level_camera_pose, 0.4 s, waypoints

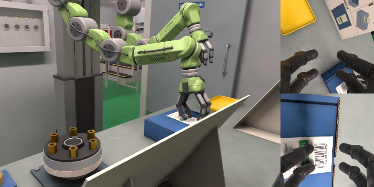R 220 299 782, 17 97 -17, 72 -24 -65, 40, tips 18 -29 146, 18 28 146, -18 28 147, -18 -30 146. L 312 127 1048, 32 91 -28, 27 -37 -89, 30, tips 18 23 146, 18 -23 147, -18 -23 147, -18 23 147. Base. Camera 1269, 1 27 96, 100 -5 0
R555575445517597483572476435040t500500500i500500500m500500500r500500500 L578532512532591472527463411030t500500500i500500500m500500500r500500500 B500500500

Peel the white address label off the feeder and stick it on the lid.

R555571446513598487573482434030t500505499i500490498m500490498r500510498 L578532512532591472527463411029t500499500
